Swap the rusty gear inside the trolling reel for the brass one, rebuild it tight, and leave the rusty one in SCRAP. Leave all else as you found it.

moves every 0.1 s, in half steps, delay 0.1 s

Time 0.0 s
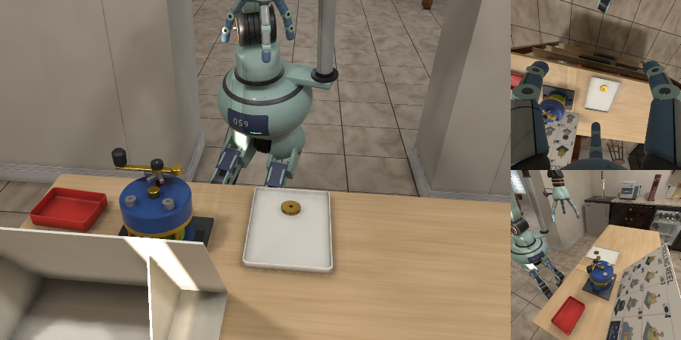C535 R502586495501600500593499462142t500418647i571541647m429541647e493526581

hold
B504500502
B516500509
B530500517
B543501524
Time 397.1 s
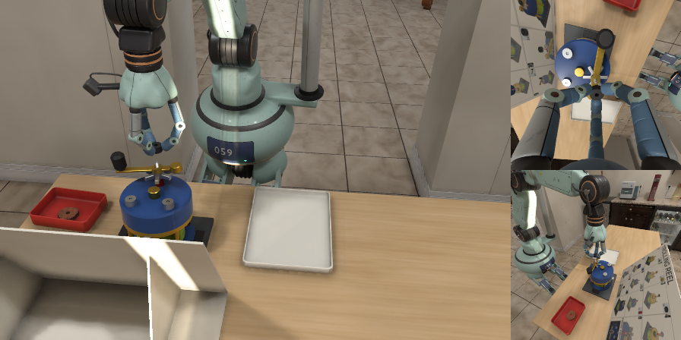C535 R455611430501600501541499591017t500485646i515509645m485509646e472539515

hold
R500500500
hold
R500502500
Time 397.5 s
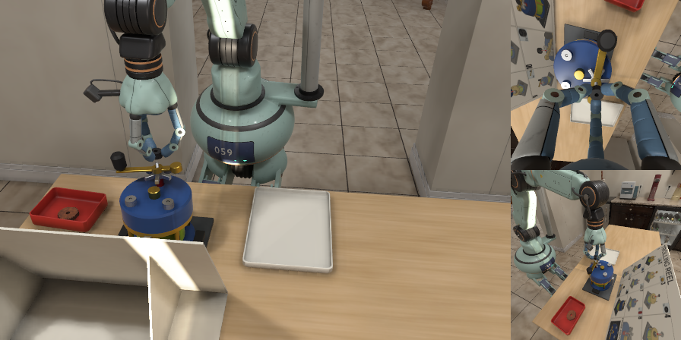C535 R455613430500600500542500591017t500485646i514509645m485509646e472539515

R500506498
R500510498
R500510500
R500510500i487492493
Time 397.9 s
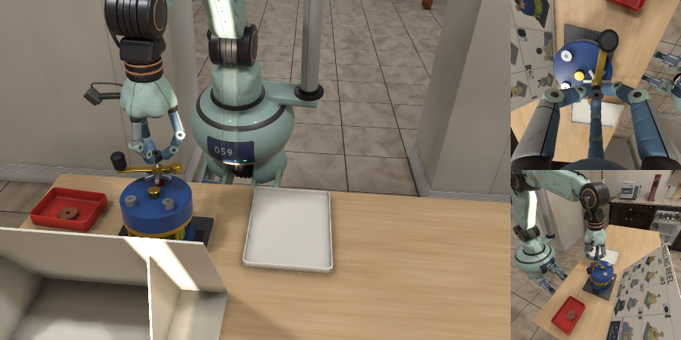C535 R455615430500600500542500591017t500485646i514509645m485509646e471539514

R500512500
R500512500
R500510500500498500500
R500510500
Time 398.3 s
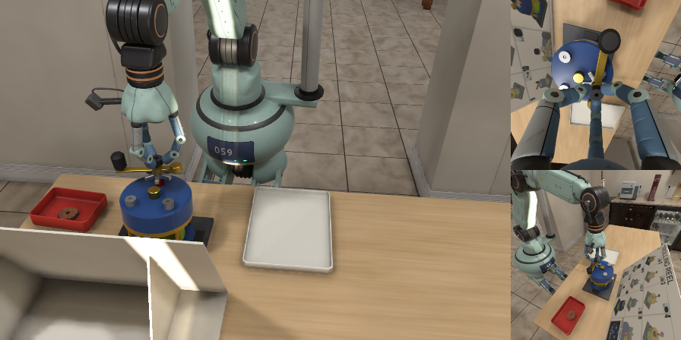C535 R455617430500600500542500591017t500485646i515509645m485509646e471540514

hold
hold
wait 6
R500500502500528500500
R502502502500558500500
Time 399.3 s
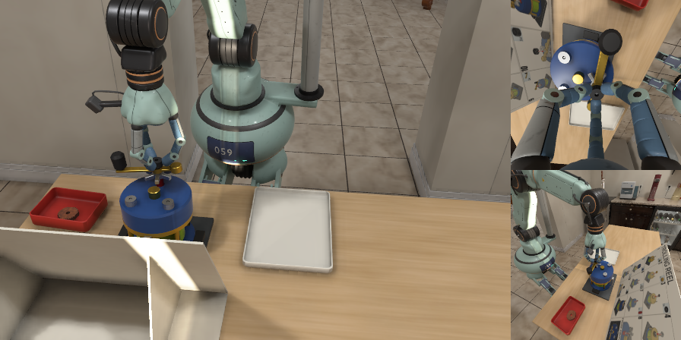C535 R455618430500600500541500591017t500485646i515509646m485509646e471540514

R502502502500584500500
R500502502500604500500
R500502502500612500500
R502502502500612500500i485495493m514491492
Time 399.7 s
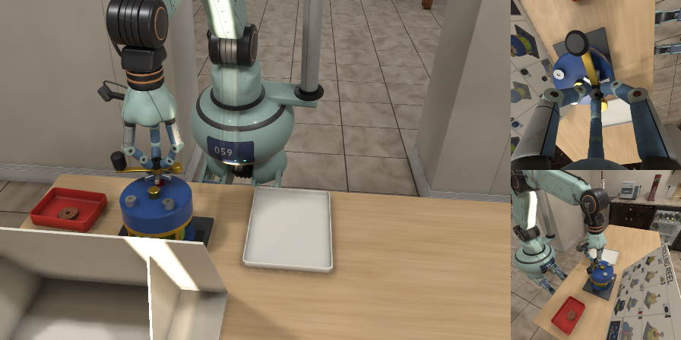C535 R455618430500600500586500552017t500484646i515507645m486509646e471540514

R502502500500614500500
R502502500500616500500
R502502500498616500500
R502502500498614500500
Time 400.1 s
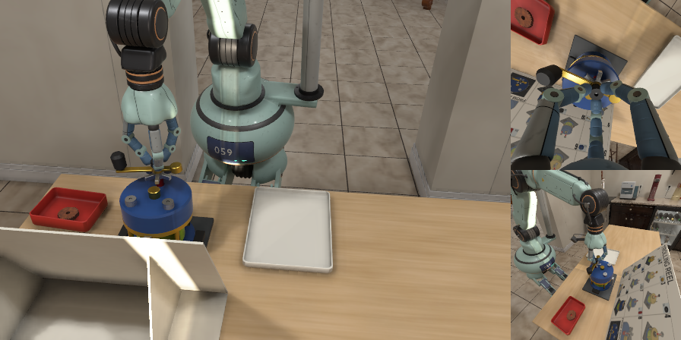C535 R455618430500600500595500470017t500484646i515507645m486509646e471540514

R502502500500612500500
R502502500500614500500
R502502498498616500500
R502502498498614500500
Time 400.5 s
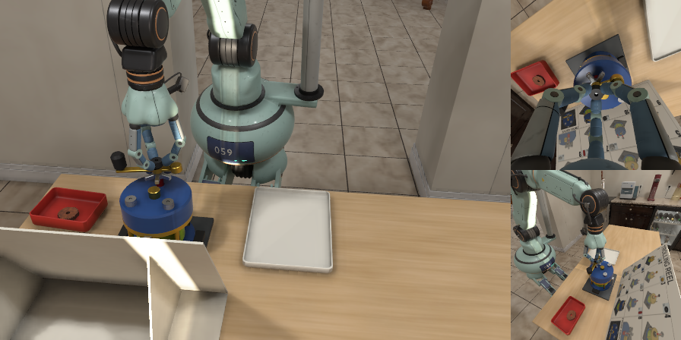C535 R455618430500600500549500413017t500484646i515508645m486509646e471540514

R502502498498614500500i485495493m514490491
R502502498498614500500
R502502498498616500500
R500502498498614498500
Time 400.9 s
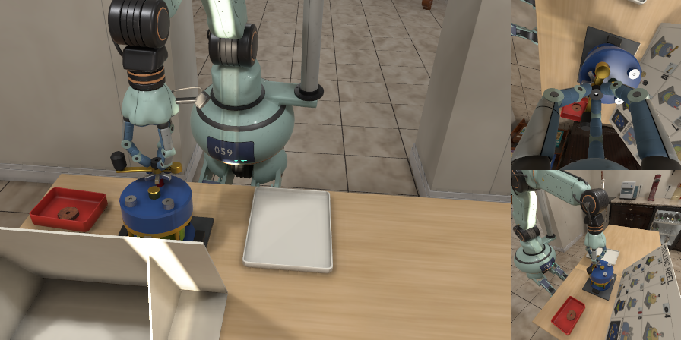C535 R455618430499600500455500411017t500484646i514508645m485509646e472539514

R500502498498614498500
R500502498500612500500
R500502498500614500500
R500502500498614500500
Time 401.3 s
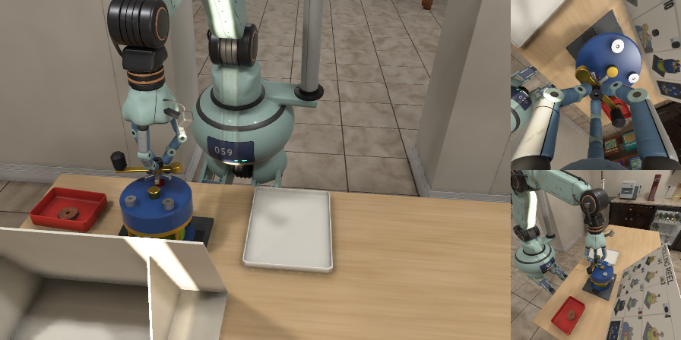C535 R455618430500600500406500466017t500485646i514508645m485509646e471540514

R498502500498614500500
R498502500500614500500
R500502500500612500500
R500502500500614502500
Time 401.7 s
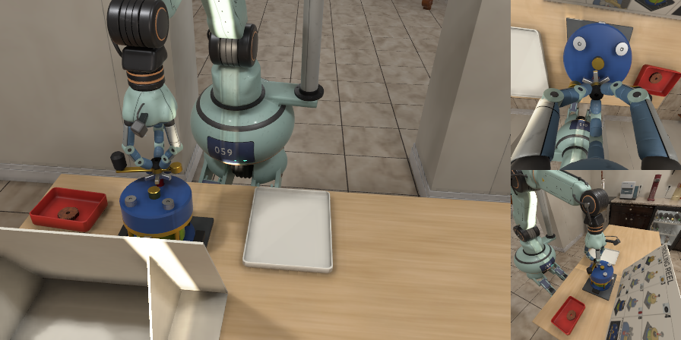C535 R455619430500600500419500558017t500485646i514508646m485509645e471540514

R500500500498614502500
R500502500498606500500
R500502502500566500500
R500502502500524500500
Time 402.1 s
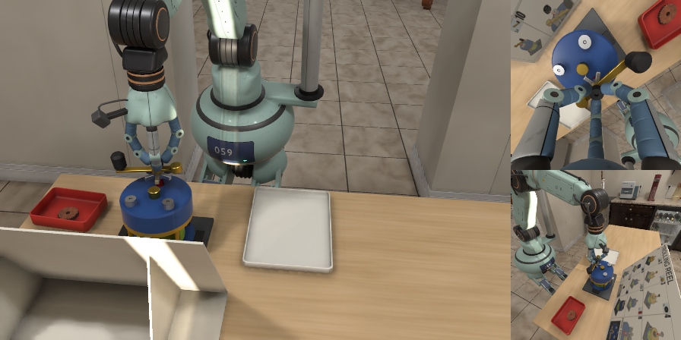C535 R455619430500600500489500599017t500485646i515508646m485509645e472540514

hold
hold
R500496500502480500500t500509496i489496495m511492494
R500492502502460500500t500503499i496499499m504497499
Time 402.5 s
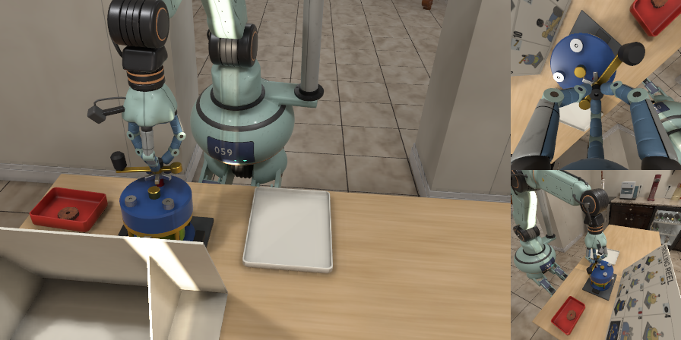C535 R455619430500600500500500600017t500485646i515508646m485509645e472539514

R500490502500438500500t500499500i501500500m499501500
R500490502500420500500t500497500i503500500m498502500
R500494500500406500500t500497499i503500499m498503499
R500498500502396500500m498501500
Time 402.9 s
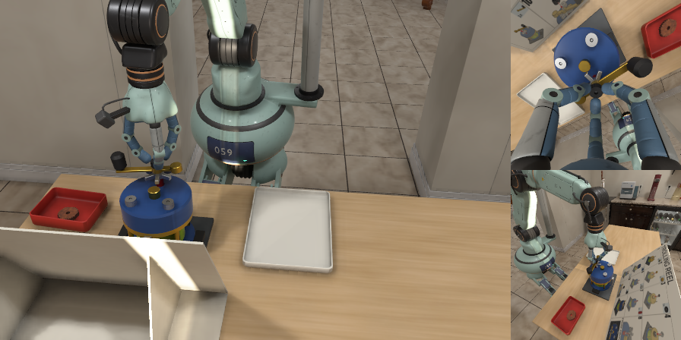C535 R455617430500600500457500590020t500482647i516510646m484509646e472539514

R500500500502390500500t500497500i502501500m499501500
R500500500500392500500m499501501
R500500500500392500500t500498501m499501501
R500500500502390500500i501501501m498501501
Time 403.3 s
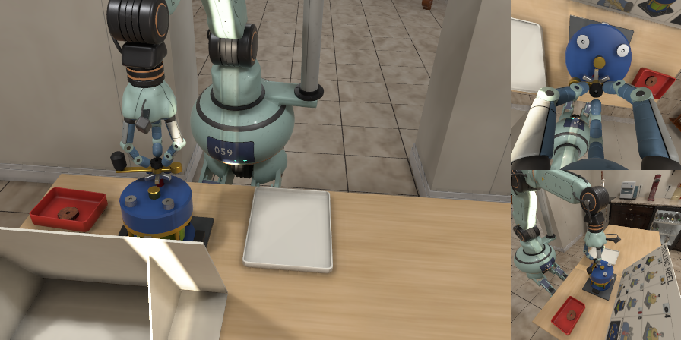C535 R455617430500600500405500532026t500479646i518510646m482510646e472539514

R500500500502392500500i501501501
R500500500502390500500
R500500500502390500500
R500500500502392500500
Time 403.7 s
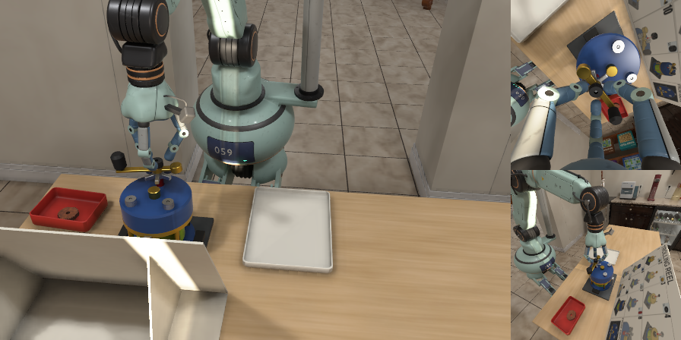C535 R455617430500600500413500451028t500478647i519511647m481511647e472539514

R500500500500392500500
R500500500500390500500
R500500500502392500500
R500500500502396500500
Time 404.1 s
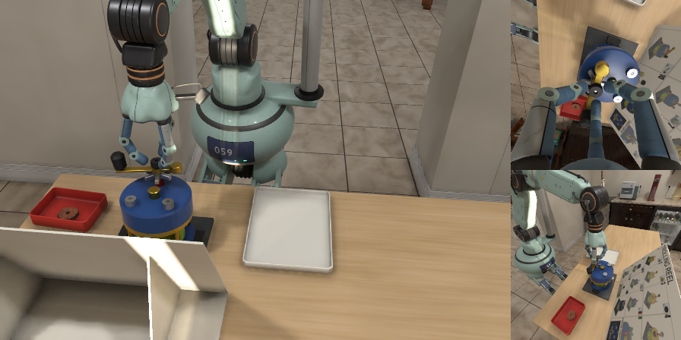C535 R455617430500600500477500403029t500478647i519511647m481511647e472539514

R502502500502416500500
R504504499500444500500
R502514500500470500500
R500520500
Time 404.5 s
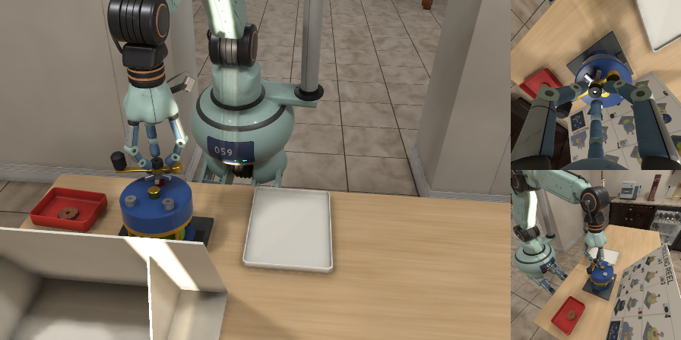C535 R456617430500600500538500407029t500478647i519511647m481511647e472539514

R500516500
Ri501500500
R500498500
R500492500i503501501
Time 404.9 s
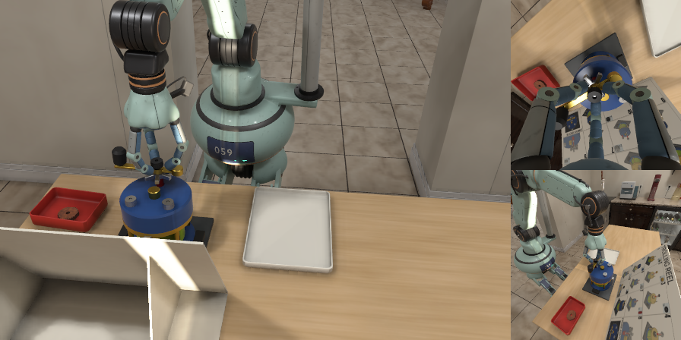C535 R456620430500600500542500409027t500478647i517510646m481511647e472540514

R500490500i503502501
R502490500i503502501
R502492500i503502501
R500494500500498500500
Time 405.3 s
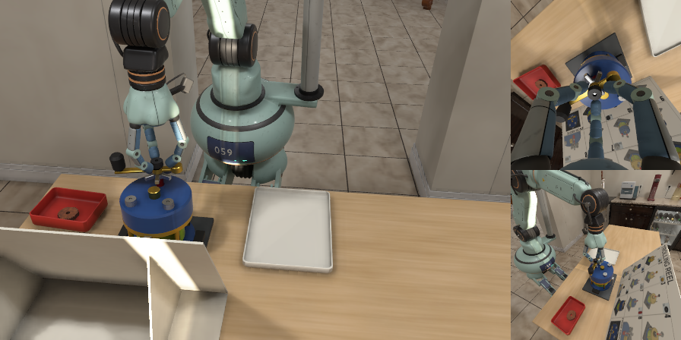C535 R456618430500600500541500409028t500478647i519511646m481511647e472539514

R498496500500484500500i500500501
R496496501500468500500i499499500
R496498501500444500500
R498498500502422500500
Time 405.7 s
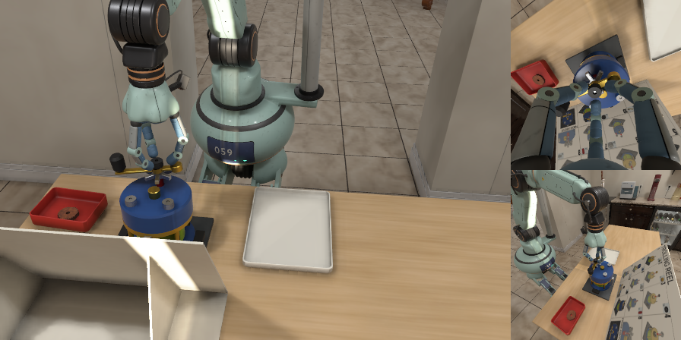C535 R455617430500600500552500415030t500478647i521512647m481511647e472539514

R500500500502410500500
R500500498500406500500
R500500500500404500500
R500500500500402500500
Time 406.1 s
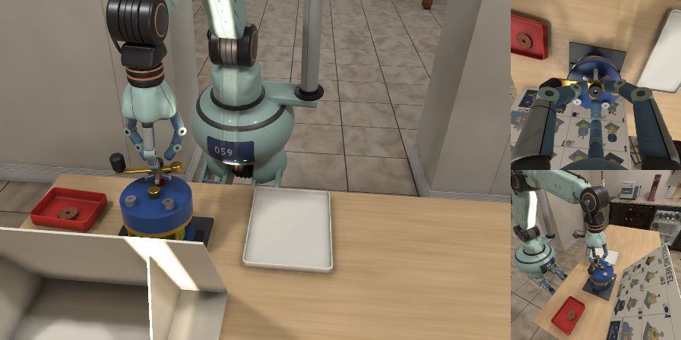C535 R455617430500600500593500463029t500478647i520511647m481511647e471539514

R500500500500402500500
R500500500502404500500
R500500500502402500500
R500502500500402500500
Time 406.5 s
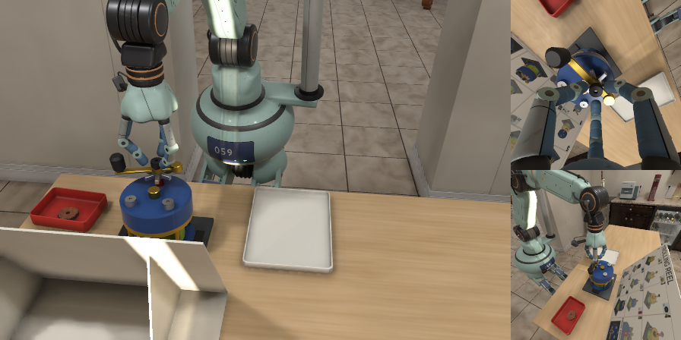C535 R455617430500600500593500536029t500478647i520511647m481511647e471539514

R500506500500404500500
R500506500500410500500
R500504500500444500500
R500502500500482500500
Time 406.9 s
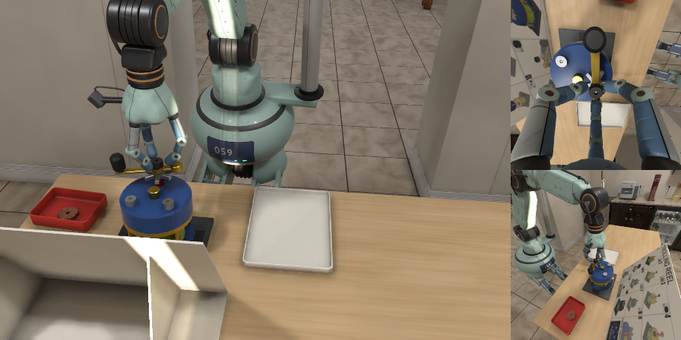C535 R455618430500600500546500589029t500478647i520511647m481511647e471540514

hold
hold
R500500500500518500500t500506500i495497500m504497500
R500500500500538500500
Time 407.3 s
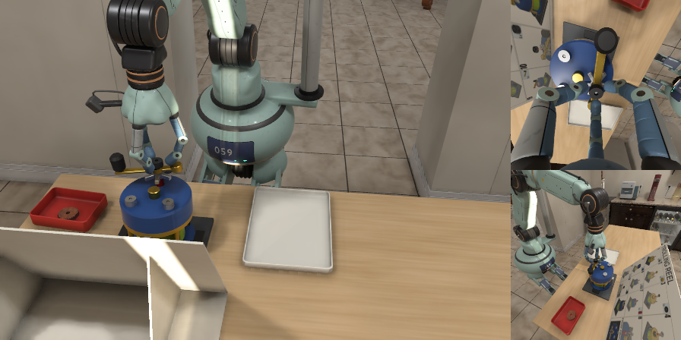C535 R455618430500600500539500592029t500478647i520511647m481511647e471540514

R500500500500560500500t500506500i495497500m505497500
R500500500500580500500t500501500i495497500m505497500
R500500500498594500500t500502499i498499499m501499499
R500502500498604500500t500507497i491496495m507496496
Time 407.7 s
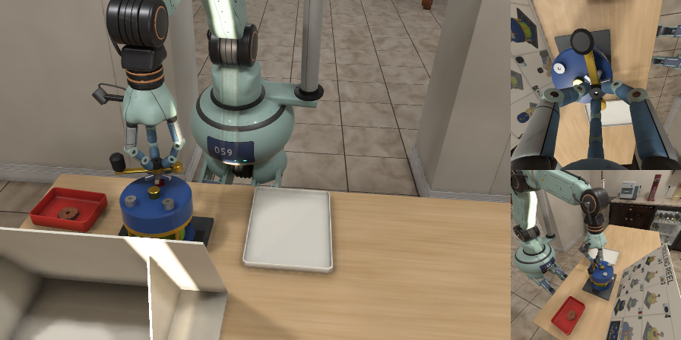C535 R455618430500600500574500567020t500483647i516508648m484509647e471540514

R502502500500608500500t500512494i485494491m512493492
R502500500500608500500t500514493i481492490m516490491
R502500500500608500500m515491491
R502498500498608500500
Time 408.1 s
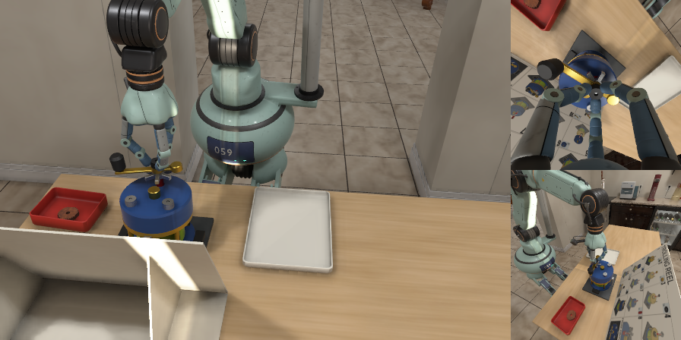C535 R455618430500600500600500493017t500484646i515507646m486508646e471540514

R502498500498610500500i483493491
R502498500498610500500
R502498498500610500500
R502498498500608500500
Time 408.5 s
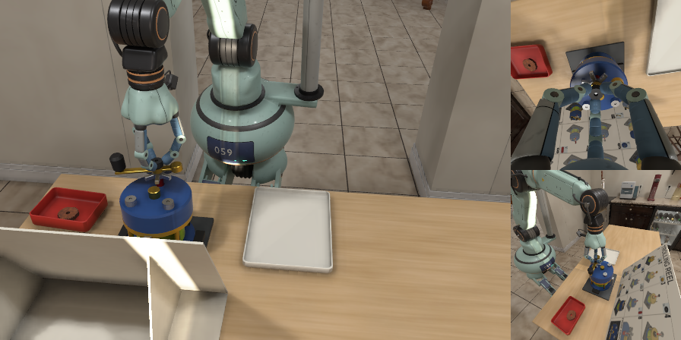C535 R455618430500600500562500422017t500484646i515507646m485507646e472539514

R500498498498610500500
R500498500498610500500
R500498500498610500500
R500498498498610500500
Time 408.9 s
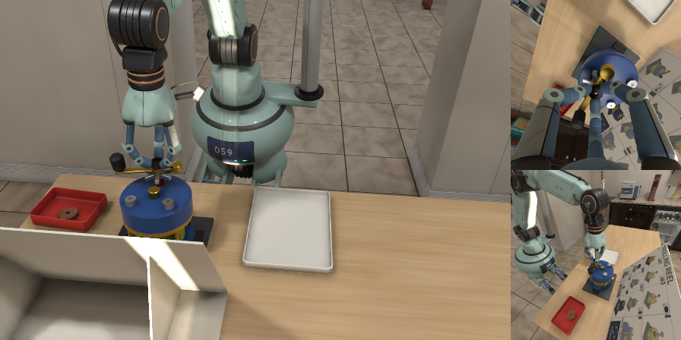C535 R455618430500600500485500401017t500484646i515507646m485507646e472540514

R500498498498610500500
R500498498498608500500
R500498500498610500500
R500498500498610500500i483494491
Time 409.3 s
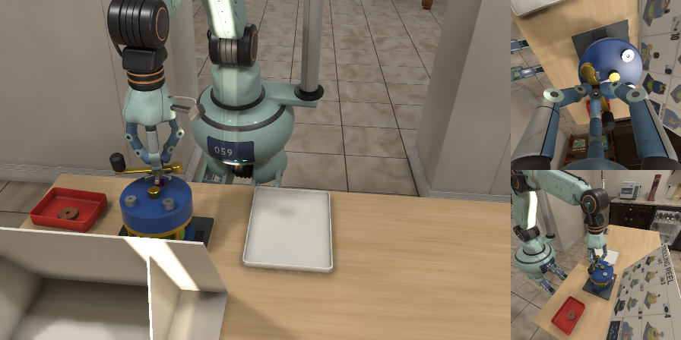C535 R455618430500600500417500445017t500484646i515507646m485507646e471540514

R500498500498608500500
R500498500498610500500
R500498500500610500500
R500498500500608500500
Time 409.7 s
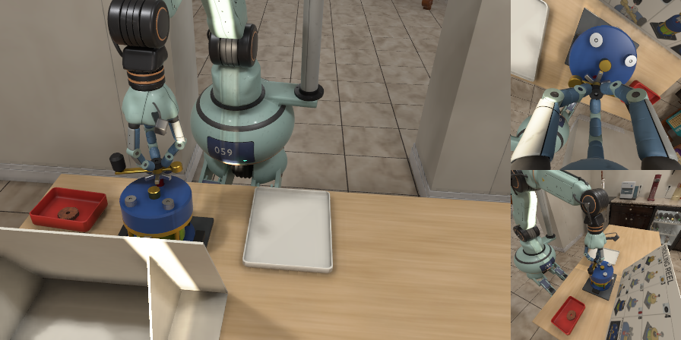C535 R455618430500600500403500524017t500485646i515508646m485508646e472539514

R500498500498610500500
R500498500498610500500i483493491m517492491
R500498502500610500500
R500498502500600500500
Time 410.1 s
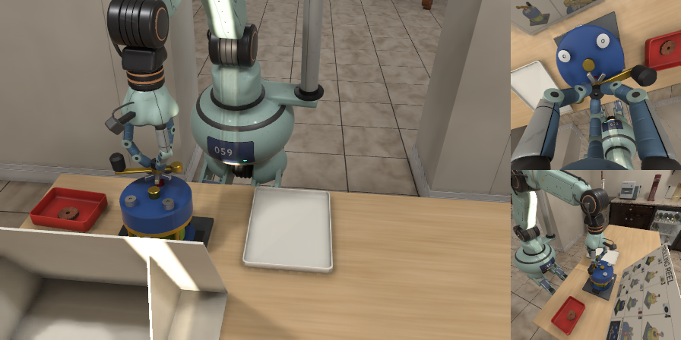C535 R455618430500600500453500588016t500485646i515508646m485508646e471540514

R500498502500562500500
R500498502500522500500
hold
hold
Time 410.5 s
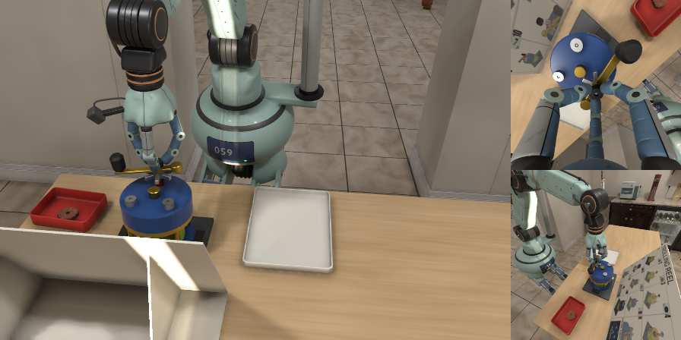C535 R455619430500600500499500600017t500485646i515508646m485508646e471540514

R500496502500482500500t500506497i491496496m509496496
R500494502500462500500t500501500i499500500m501500500
R502492502500440500500t500498500i502501500m498501500
R502492500500418500500t500497500i503502500m497502500
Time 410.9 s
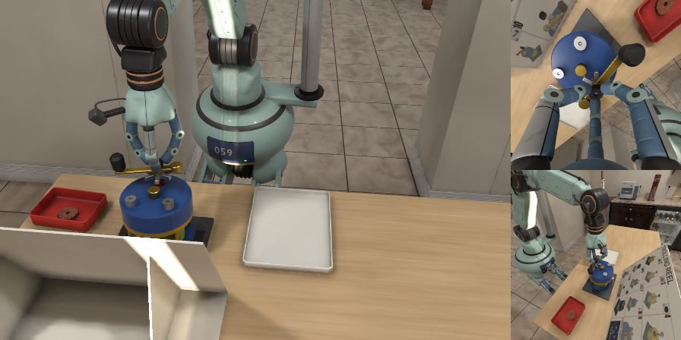C535 R455618430500600500486500599018t500484646i515508647m484508646e471540514

R500494500500402500500
R498498500502390500500m499501500
R500500500502384500500t500498500m500501500
R500502500500382500500t500498500m500501500
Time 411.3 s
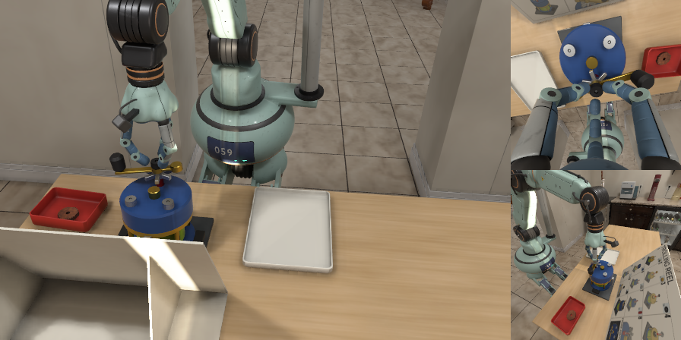C535 R455617430500600500424500565024t500481647i518510647m482509646e471539514

R500500500500382500500
R500500500502382500500
R500500500502382500500
R500500500500382500500
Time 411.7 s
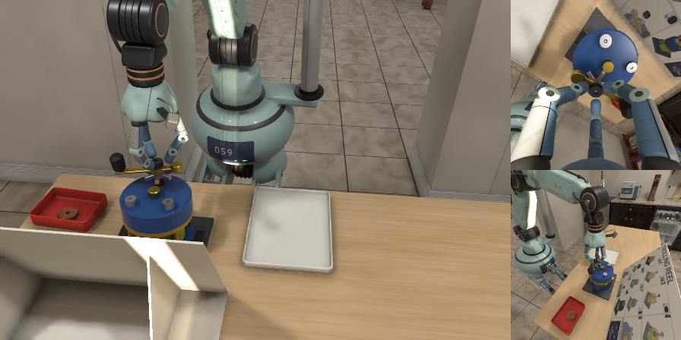C535 R455617430500600500402500481026t500479647i518510647m482510646e472539514

R500500500500382500500
R500500500502380500500
R500500500502382500500
R500500500502382500500
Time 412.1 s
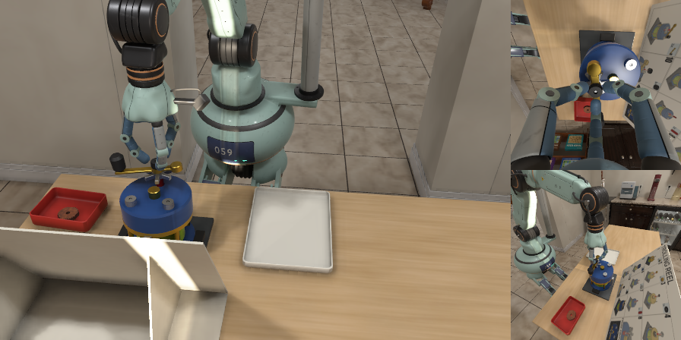C535 R455617430500600500454500411026t500479647i518510647m482510646e472539514

R500500500500382500500
R500500500500382500500
R500500500502382500500
R500500500502380500500
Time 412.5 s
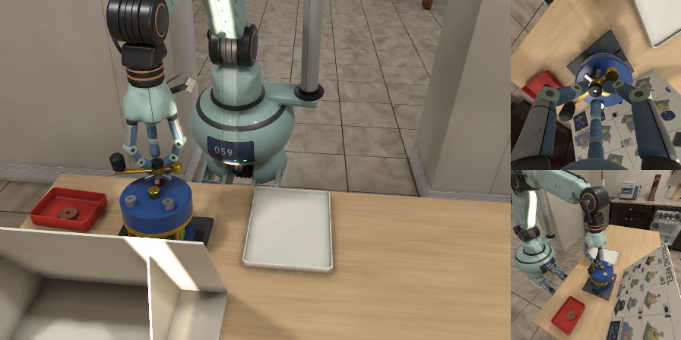C535 R455617430500600500529500404026t500479647i518510647m482510646e472539514

R500500500500380500500
R500500500500382500500
R500500500502382502500
R500500500502382502500
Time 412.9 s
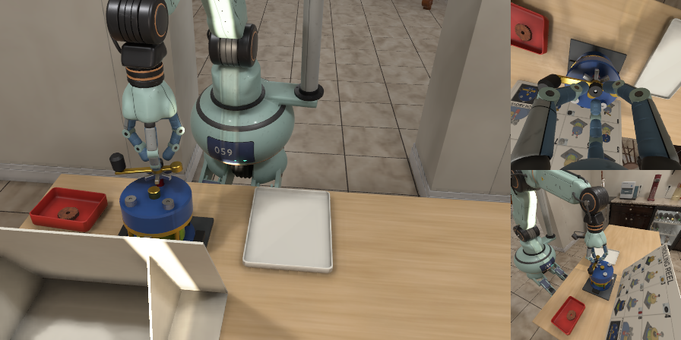C535 R455617430500600500597500474026t500479647i518510647m482510646e471539514

R500500500500382500500
R500502500500382500500
R500506500502382500500
R500508500502390500500
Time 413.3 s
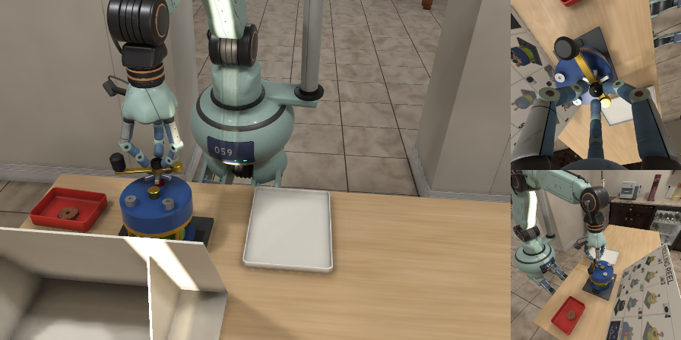C535 R455617430500600500581500559026t500479647i518510647m482510646e472539514

R500504500500430500500
R500500500500476500500
R500500500500496500500
hold
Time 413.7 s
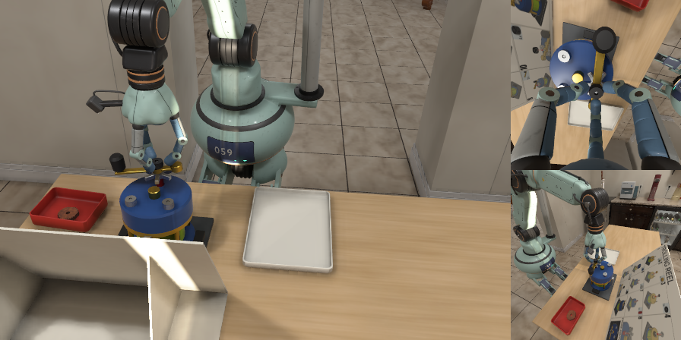C535 R455618430500600500539500592026t500479647i518510647m482510646e472540514

hold
R500500500500518500500t500505500i495497500m504498500
R500500500500538500500
R500502500500560500500t500505500i495497499m504498500
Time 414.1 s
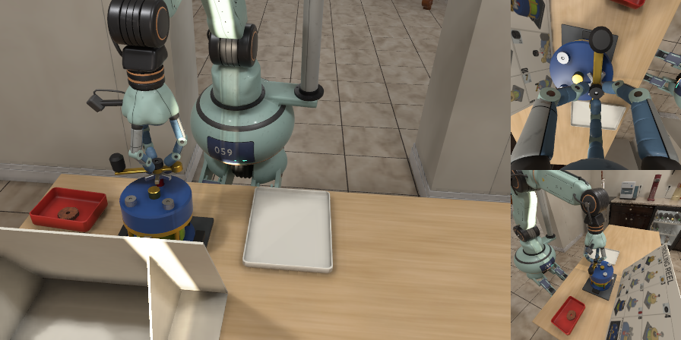C535 R455618430500600500547500588022t500481647i517509647m483510647e472540514

R500502500498580500500t500501500i499500499m504498500
R500500500498600500500t500503498i493497497m504498498
R500500500500612500500t500509496i487494494m509494495
R500500500500618500500t500514493i482491490m514489490
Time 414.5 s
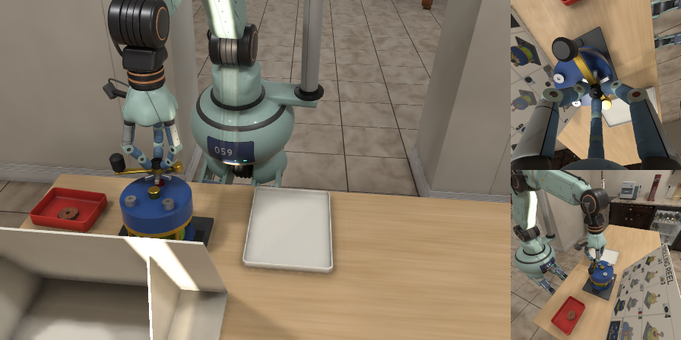C535 R455618430500600500591500541019t500482647i516508647m486510647e472539514

R500500500498618500500i482491490m515489490
R500500500498616500500
R500498500498618500500
R500498500500620500500i483492491
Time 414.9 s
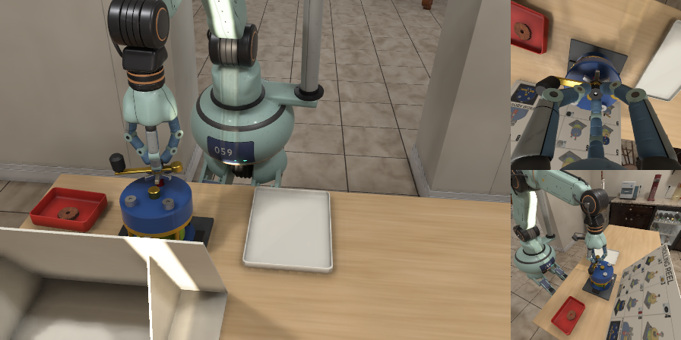C535 R455619430500600500589500455017t500484646i515507646m486509646e472540514

R500498500500620500500m514489491
R500498500498618500500
R500498500498616500500
R500498500498618500500
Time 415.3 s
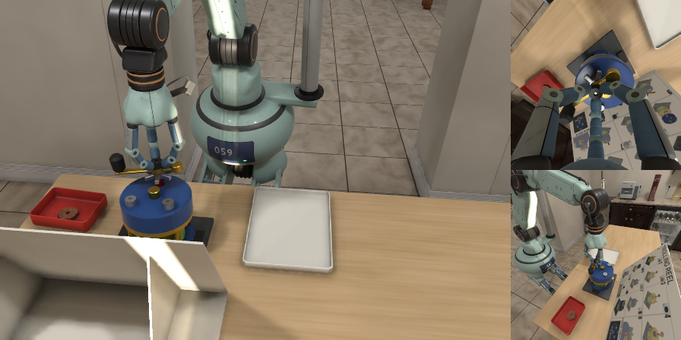C535 R455619430500600500531500405017t500483646i514507646m486509646e472540514

R500500500498618500500
R500498500498618500500
R500498500498618500500
R500500500498620500500
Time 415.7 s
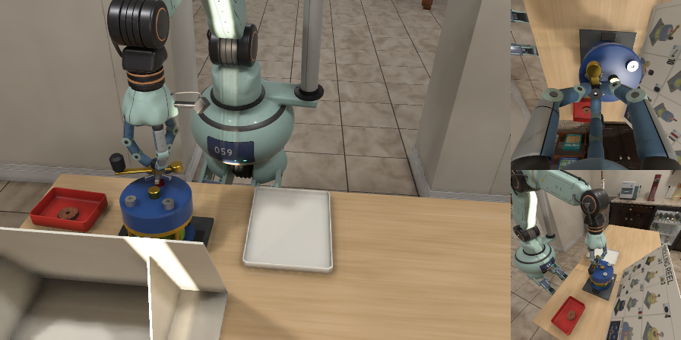C535 R455619430500600500436500423017t500483646i514507646m486508646e472540514

R500498500498620500500
R500498500500618500500m515488491
R500500500498618500500
R500500500498618500500
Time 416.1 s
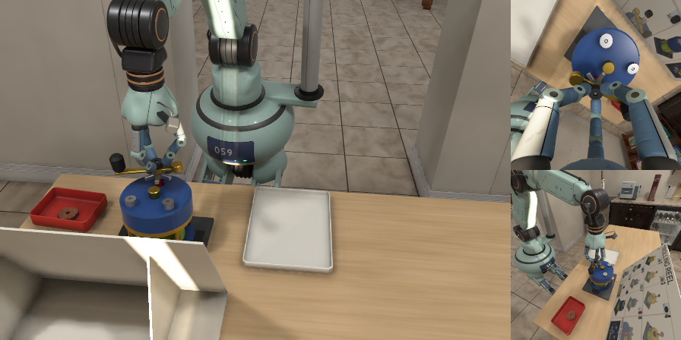C535 R455619430500600500400500502017t500484646i514507646m485508646e471540514

R502498500498618500500
R502498500498618500500
R502500500498616500500
R500500500500618500500i485491492m516489490
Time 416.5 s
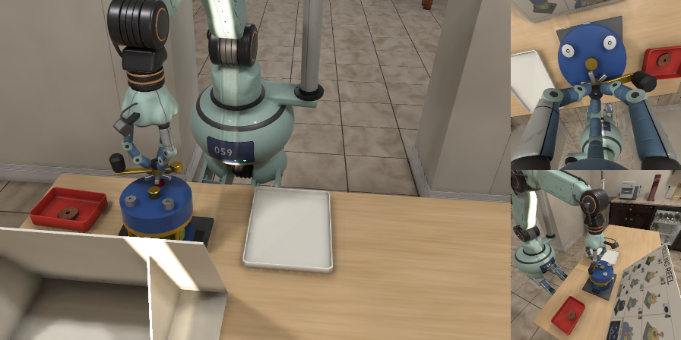C535 R455619430500600500439500580017t500484646i514508647m485508647e472540514

R500498500500610500500
R502498500498570500500
hold
R500498500500504500500
